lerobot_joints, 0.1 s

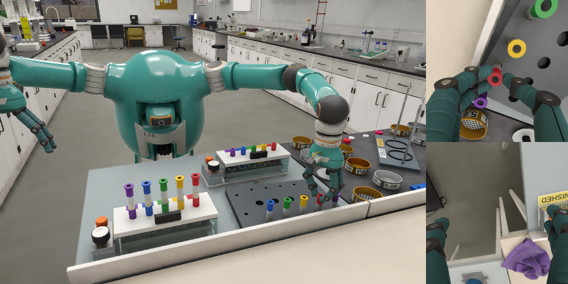R joints 117 76 -66 82 101 -107 -55, 553 -316 237, 1 0 -100, 0 100 0, 126, tips 0 -75 146, 12 74 147, -12 74 147. L joints 106 74 -80 63 -82 85 -136, 617 430 80, 3 2 -100, -86 -51 -4, 12, tips 0 15 147, 12 -14 147, -12 -15 147. Torso joints 390. Camera 1217 45 527, -90 14 -41, 15 99 1
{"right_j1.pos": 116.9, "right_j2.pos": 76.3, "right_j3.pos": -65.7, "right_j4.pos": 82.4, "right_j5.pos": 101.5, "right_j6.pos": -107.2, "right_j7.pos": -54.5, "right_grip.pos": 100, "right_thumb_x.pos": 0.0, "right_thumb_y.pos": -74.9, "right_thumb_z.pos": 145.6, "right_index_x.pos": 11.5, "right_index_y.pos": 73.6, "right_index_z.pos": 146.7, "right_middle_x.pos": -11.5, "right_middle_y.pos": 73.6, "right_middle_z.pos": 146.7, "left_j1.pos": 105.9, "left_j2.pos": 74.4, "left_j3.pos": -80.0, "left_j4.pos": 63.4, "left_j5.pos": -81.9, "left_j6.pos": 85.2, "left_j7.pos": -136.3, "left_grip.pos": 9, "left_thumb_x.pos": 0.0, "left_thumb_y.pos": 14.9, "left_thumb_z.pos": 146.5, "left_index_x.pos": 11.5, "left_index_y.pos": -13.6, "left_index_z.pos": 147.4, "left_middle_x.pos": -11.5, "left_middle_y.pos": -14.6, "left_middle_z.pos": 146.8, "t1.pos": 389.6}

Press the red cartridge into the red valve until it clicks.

{"right_j1.pos": 116.9, "right_j2.pos": 76.3, "right_j3.pos": -65.7, "right_j4.pos": 82.4, "right_j5.pos": 101.5, "right_j6.pos": -107.2, "right_j7.pos": -54.5, "right_grip.pos": 100, "right_thumb_x.pos": 0.0, "right_thumb_y.pos": -74.9, "right_thumb_z.pos": 145.6, "right_index_x.pos": 11.5, "right_index_y.pos": 73.6, "right_index_z.pos": 146.8, "right_middle_x.pos": -11.5, "right_middle_y.pos": 73.6, "right_middle_z.pos": 146.8, "left_j1.pos": 106.2, "left_j2.pos": 74.5, "left_j3.pos": -80.0, "left_j4.pos": 63.4, "left_j5.pos": -81.9, "left_j6.pos": 85.6, "left_j7.pos": -135.8, "left_grip.pos": 0, "left_thumb_x.pos": 0.0, "left_thumb_y.pos": 5.2, "left_thumb_z.pos": 142.5, "left_index_x.pos": 11.5, "left_index_y.pos": -7.0, "left_index_z.pos": 144.4, "left_middle_x.pos": -11.5, "left_middle_y.pos": -8.0, "left_middle_z.pos": 144.9, "t1.pos": 389.6}
